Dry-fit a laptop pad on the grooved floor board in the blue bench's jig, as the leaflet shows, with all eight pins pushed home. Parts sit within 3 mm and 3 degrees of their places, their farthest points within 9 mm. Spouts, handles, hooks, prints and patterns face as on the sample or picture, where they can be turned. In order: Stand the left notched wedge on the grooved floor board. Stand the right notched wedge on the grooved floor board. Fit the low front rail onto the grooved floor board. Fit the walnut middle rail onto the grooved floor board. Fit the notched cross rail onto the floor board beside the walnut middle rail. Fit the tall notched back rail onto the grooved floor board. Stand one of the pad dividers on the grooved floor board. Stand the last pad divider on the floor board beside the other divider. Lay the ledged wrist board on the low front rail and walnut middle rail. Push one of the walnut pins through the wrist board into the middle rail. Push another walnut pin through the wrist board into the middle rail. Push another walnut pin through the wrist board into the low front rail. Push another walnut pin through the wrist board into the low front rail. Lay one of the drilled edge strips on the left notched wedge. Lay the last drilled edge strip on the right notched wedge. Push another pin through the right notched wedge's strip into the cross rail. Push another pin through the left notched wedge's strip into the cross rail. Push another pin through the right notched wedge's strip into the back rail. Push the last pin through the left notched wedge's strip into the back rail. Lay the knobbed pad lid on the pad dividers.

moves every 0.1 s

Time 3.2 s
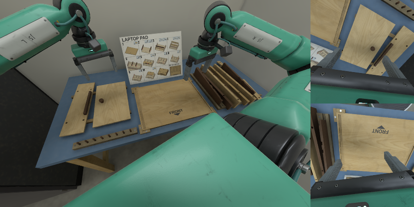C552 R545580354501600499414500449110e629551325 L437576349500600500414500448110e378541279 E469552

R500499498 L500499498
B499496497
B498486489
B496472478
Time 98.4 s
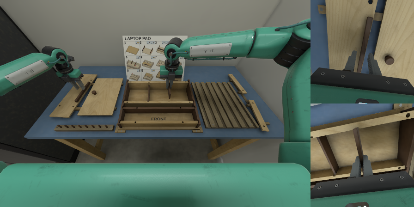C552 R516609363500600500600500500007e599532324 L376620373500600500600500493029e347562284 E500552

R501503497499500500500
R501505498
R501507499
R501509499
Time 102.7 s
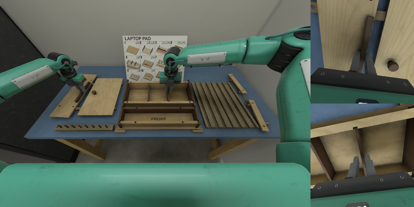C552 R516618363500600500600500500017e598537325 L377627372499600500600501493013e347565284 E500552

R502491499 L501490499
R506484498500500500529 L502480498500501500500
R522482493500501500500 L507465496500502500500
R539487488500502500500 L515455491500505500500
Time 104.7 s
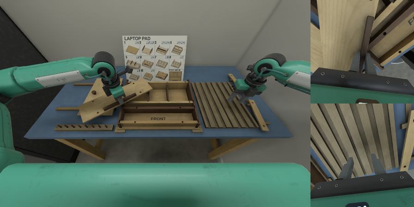C552 R607613339500600499599500486046e655550260 L454609335500600505554504416013e365559308 E500552

R550500486500503500500 L548499475501517501500
R551501486 L547500476501517501500
R550501486500502499500 L547500476501516500500
R548503486500502499500 L547500476502516500500
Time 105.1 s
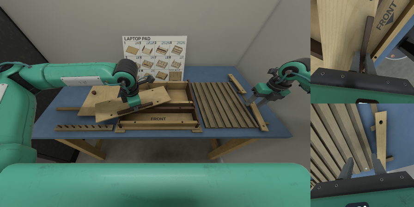C552 R629614334500600499598500483046e658557245 L475610325500600506531505405013e382560322 E500552

R540512489500502499500 L547500476502516501500
R529521492 L546500476501516501500
R515521495500501500500 L543501478501515501500e550496519
R505515498 L536503481501513500500
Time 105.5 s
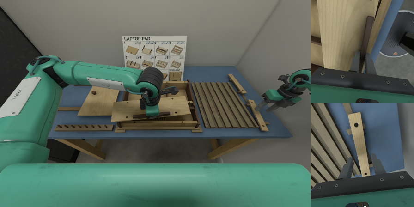C552 R643621330500600499598500481046e658560239 L495611315499600507508507401013e404559331 E500552

R499507499 L522506487501508500500
L509508494500504500500
L501506498
hold
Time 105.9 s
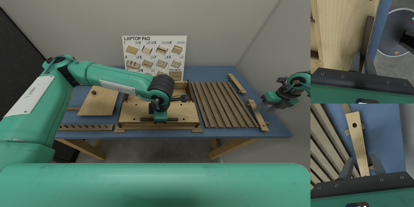C552 R643623330500600499598500480046e658560239 L501614312500600507500507400013e412560333 E500552

hold
hold
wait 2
R497498499 L498498499
hold
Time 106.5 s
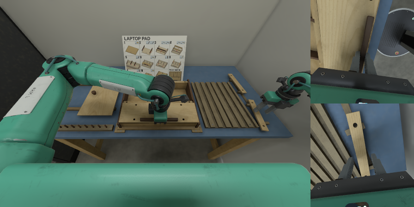C552 R642623330500600499598500480046e658560239 L501614312500600507500507400013e412560333 E500552

hold
L499499499501500500500
hold
hold
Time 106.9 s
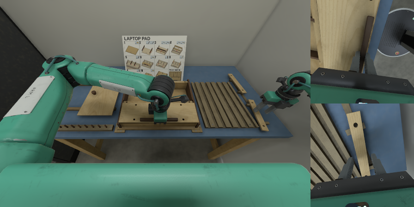C552 R642623330500600499598500480046e658560239 L501614312500600508500508400013e412560333 E500552

L499501499
L499504498
L499505498
L499505499
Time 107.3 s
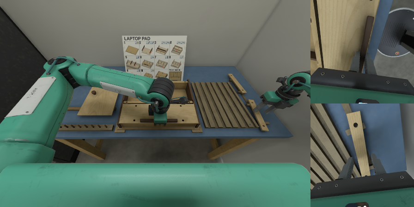C552 R642623330500600499598500480046e658560239 L501616311500600508500508400013e412562333 E500552

L499505499
L499505499
L499503499
hold
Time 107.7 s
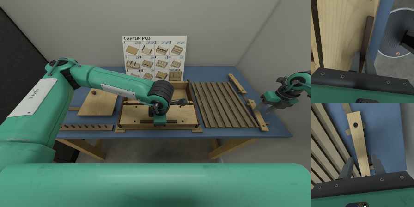C552 R642623330500600499598500480046e658560239 L501618312500600508500508400013e412563333 E500552

hold
L499500499500500500510
hold
hold
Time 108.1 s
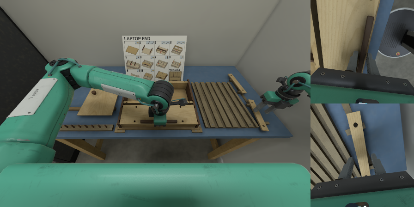C552 R642623330500600499598500480046e658560239 L501618312500600508500508400023e412563333 E500552

hold
L499496499
L497488499500499500500
L492483499500495499500
L483487499500489499500
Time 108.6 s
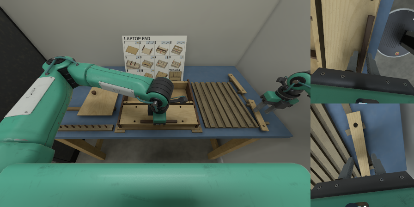C552 R642623330500600499598500480046e658560239 L499615312500600508503508400023e410561333 E500552

R498498499 L474493499499484499500
L470498498499481498500
L470501498499481498500
L471501498499481499500
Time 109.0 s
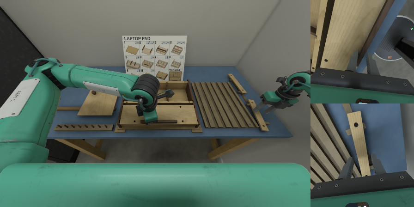C552 R642623330500600499598500480046e659560239 L488613311500600507529506404023e398561329 E500552

L471501499499481499500
L470501499499481499500
L470501498499481499500
L470501498499481499500
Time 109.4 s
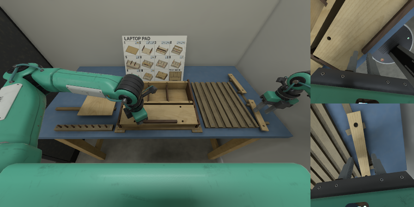C552 R642623330500600499598500480046e658560239 L476614311500600505554504416023e384563323 E500552

L471501498499481499500e469499481
L471501498499481499500
L470501498499481499500
L470501498499481500500
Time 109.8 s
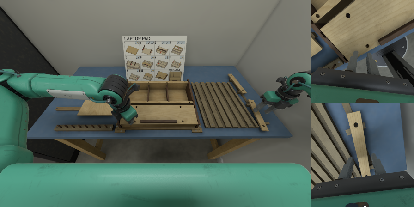C552 R642623330500600499598500480046e659560239 L465614311501600504574502432023e371563314 E500552

L470501499499481500500
L471501499499481499500
L471501498499481499500
L470501498499481500500
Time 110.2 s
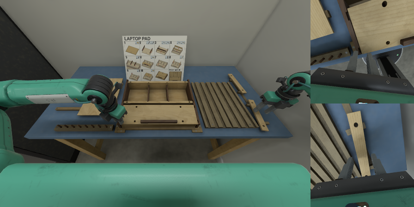C552 R642623330500600499598500480046e659560239 L452615310501600502591500459023e359564302 E500552

L470501498499481500500
L471501498499481500500e478496470
L472501498499482500500
L473502499499483500500
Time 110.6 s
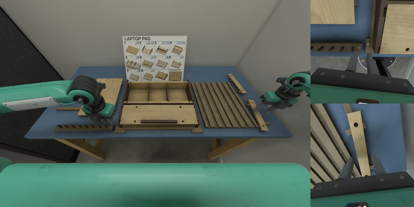C552 R642623330500600499598500480046e659560239 L439616310501600500599499486023e349563289 E500552

L478505499499486500500
L487509499500492500500
L494510499500497500500
L498506499
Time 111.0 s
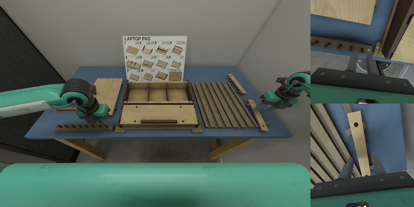C552 R642623330500600499598500480046e659560239 L433619310501600499600499500023e345564281 E500552

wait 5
L500500499
hold
L500499499
hold
hold
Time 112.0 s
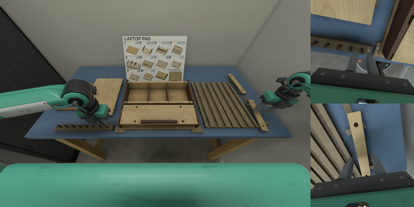C552 R642623330500600499598500480046e659560239 L433620310501600499600499500023e345564281 E500552

L499505499
L499511499
L499512499
L500509499
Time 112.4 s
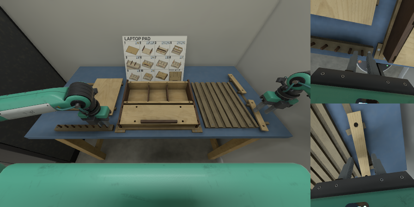C552 R642623330500600499598500480046e659560239 L433623310501600499600499500023e345566281 E500552

L500505499
hold
hold
L499499499500500500477
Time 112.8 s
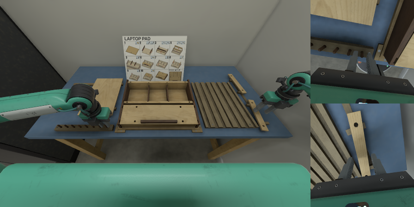C552 R642623330500600499598500480046e659560239 L433625310501600499600499500023e345566281 E500552

hold
hold
L500500499
hold
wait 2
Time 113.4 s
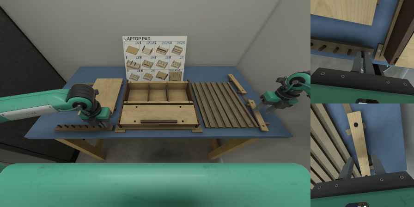C552 R642623330500600499598500480046e659560239 L433625310501600499600499500007e345566281 E500552

L499490499
L500478499
L507465501e504486511
L517458503e513482525
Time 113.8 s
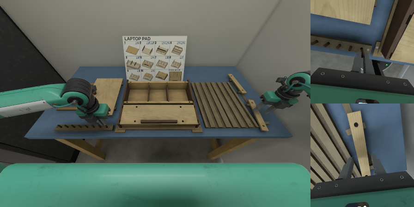C552 R643623330500600499598500480046e659560239 L435616310501600500600499500007e346563283 E500552

L533466508500500500500e526485543
L546480511e538491555
L553490513e547496558
L555494513e550497553
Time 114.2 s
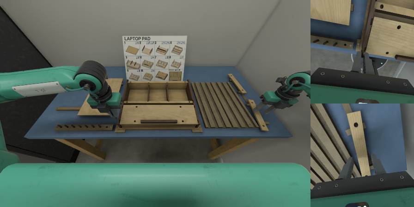C552 R642623330500600499598500480046e659560239 L449606314500600499600500500007e361558304 E500552

L555496513
L554496512
L554496512
L554496513
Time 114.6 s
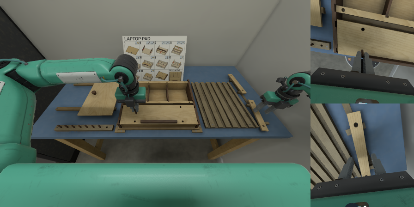C552 R642624330500600499598500480046e659560239 L476605321500600499600500500007e384557322 E500552

L554496513
L554496513
L554496512
L554496512
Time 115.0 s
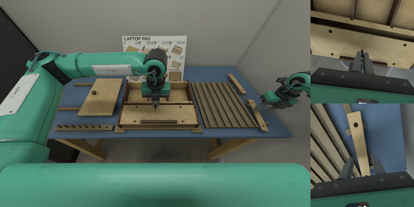C552 R642624330500600499598500480046e658560239 L500603327500600499600500500007e407556332 E500552

L554496513
L553496513
L550496512
L544498511
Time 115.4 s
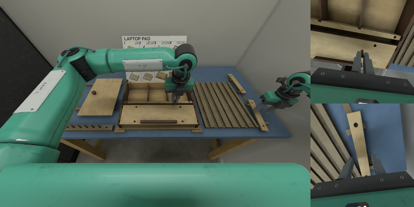C552 R642624330500600499598500480046e658560239 L523602332500600499600500500007e430555335 E500552

L528504507
L512510503500500499500
L501509501
L499505500
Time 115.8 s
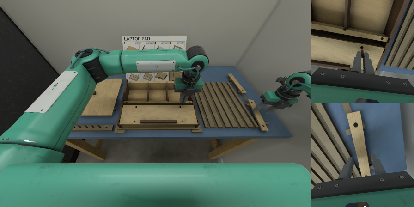C552 R642623330500600499598500480046e658560239 L531605334500600499600500500007e438556335 E500552

L499502500
hold
hold
hold
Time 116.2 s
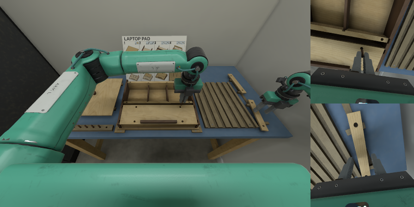C552 R642624330500600499598500480046e658560239 L531606335500600499600500500007e438556335 E500552

hold
hold
hold
L498499499
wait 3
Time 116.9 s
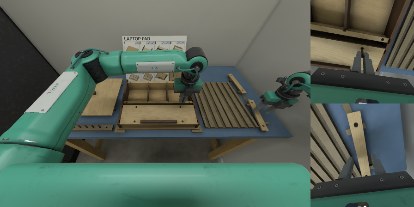C552 R642623330500600499598500480046e658560239 L530606335500600499600500500007e437556336 E500552

L499504499
L499509499
L499510499
L499508499
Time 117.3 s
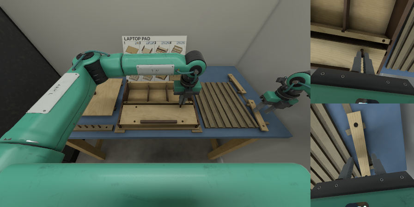C552 R642624330500600499598500480046e658560239 L530610335500600499600500500007e437558335 E500552

L499506499
L499506499
L498506499
L498507499
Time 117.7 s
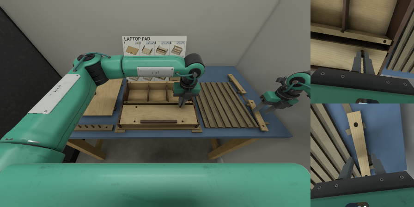C552 R642623330500600499598500480046e658560239 L530612335501600499600499500007e437560336 E500552

L499508499
L499508499
hold
hold
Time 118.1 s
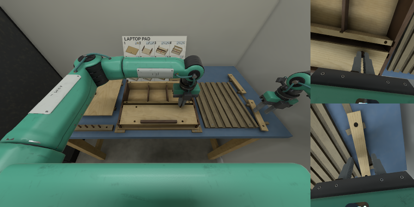C552 R642624330500600499598500480046e658560239 L530613335500600500600500500007e437560336 E500552

L499504500
L499503501
L499503500
hold
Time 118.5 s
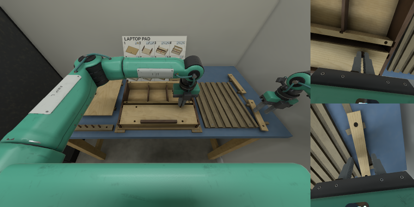C552 R642623330500600499598500480046e658560239 L530614335500600499600500500007e437561336 E500552

L499503499
hold
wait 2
L499506499
L499509499
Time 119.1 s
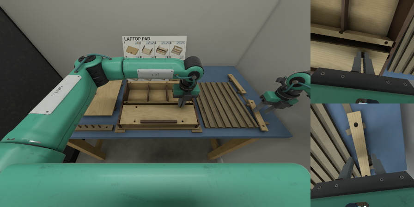C552 R642623330500600499598500480046e658560239 L530615335500600500600500500007e437561336 E500552

L499510499
L499509499
L499507499
hold
hold
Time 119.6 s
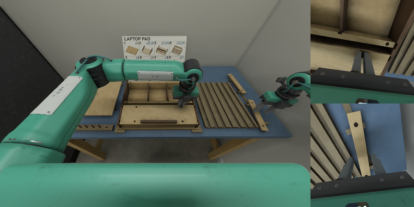C552 R642623330500600499598500480046e658560239 L530617335500600500600500500007e437562336 E500552

L499502499
L499500499500500500510
hold
hold
hold
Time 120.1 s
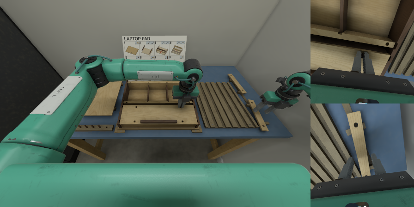C552 R642623330500600499598500480046e658560239 L530617335500600500600500500014e437562336 E500552

hold
hold
L498497499
L496490499
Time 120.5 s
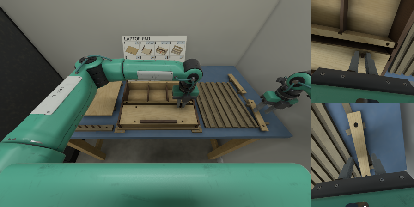C552 R642623330500600499598500480046e658560239 L530616334500600499600500500017e437562335 E500552

L491483497500500500504
L474485493
L456492489
L446498488
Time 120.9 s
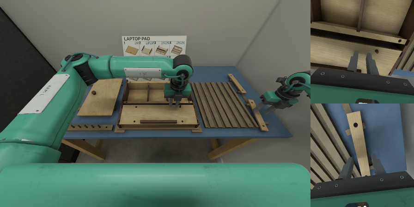C552 R642624330500600499598500480046e658560239 L520611332500600500600500500021e427559335 E500552

L444501487
L444503486500500500500
L444503486e446499487
L444503486
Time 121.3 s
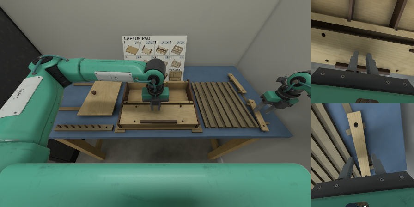C552 R642623330500600499598500480046e658559239 L494612326501600500600499500021e403559331 E500552

L444503487
L444503487
L443503486
L443502486
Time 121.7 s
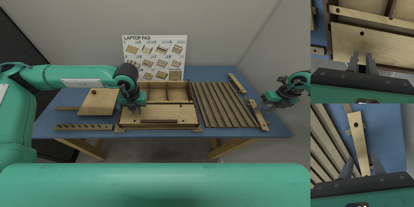C552 R642622330500600499598500480046e659560239 L470613320501600500600499500021e380560320 E500552

L444503486e447500460
L444503486500500501500e451498456
L444503486
L444503486
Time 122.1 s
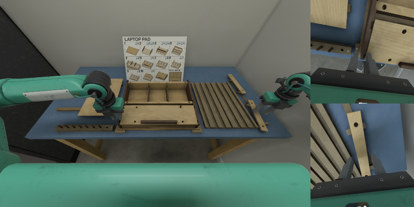C552 R642624330500600499598500480046e659560239 L447616315501600500600499500021e358562301 E500552

L445503487
L448504487
L455505489
L471508493
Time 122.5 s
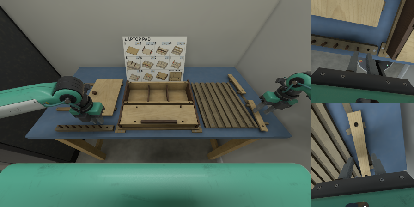C552 R643624331500600499598500480046e659560239 L427618310501600500600499500021e342562275 E500552

L486511496
hold
L499502500
hold
hold
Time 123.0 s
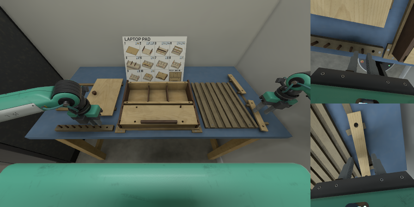C552 R642624330500600499598500480046e659560239 L425620310501600500600499500021e340562271 E500552

hold
hold
L501500499
hold
hold
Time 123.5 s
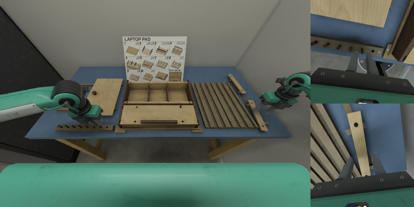C552 R642624330500600499598500480046e659560239 L425621310501600500600499500021e340563271 E500552

hold
L500505499
L500510499
L499512499
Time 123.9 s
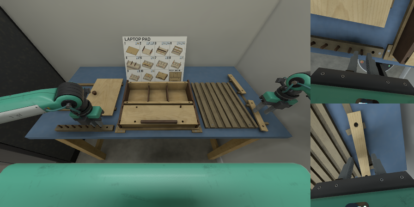C552 R642624330500600499598500480046e659560239 L425623310501600500600499500021e340563272 E500552

L499510500
hold
hold
hold
L499500499500500500479
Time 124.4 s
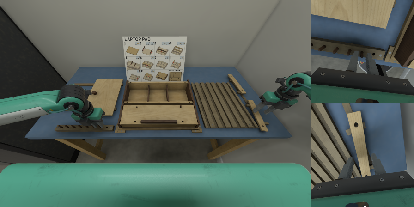C552 R642624330500600499598500480046e659560239 L425626310501600500600499500021e340564272 E500552

hold
hold
hold
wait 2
L500490499
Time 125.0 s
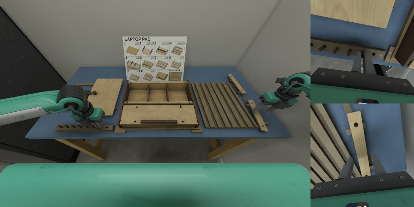C552 R642624330500600499598500480046e659560239 L425626310501600499600499500007e340564272 E500552

L501480500
L510470505e505490516
L522466511e514487534
L535472518e524490550
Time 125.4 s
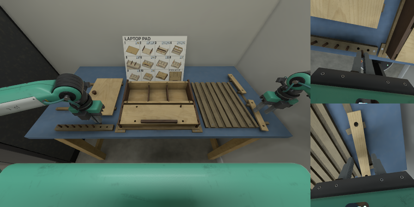C552 R643623331500600499598500480046e659560239 L430614313501600500600499500007e343560279 E500552

L544482523e533494558
L548487524e539494557
L548487524
L548487524
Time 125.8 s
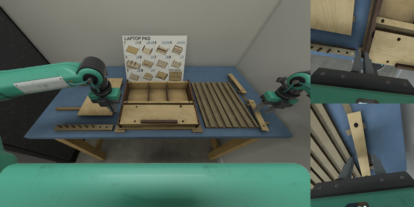C552 R642623330500600499598500480046e659560239 L449607323500600499600500500007e359556302 E500552

L547487523
L543489522
L537492519
L524500512
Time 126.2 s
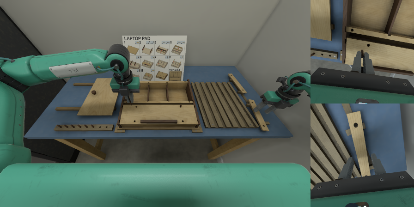C552 R642623330500600499598500480046e658560239 L468602333500600499600500500007e376554318 E500552

L511508505
L502509501
L499505499
L499502499
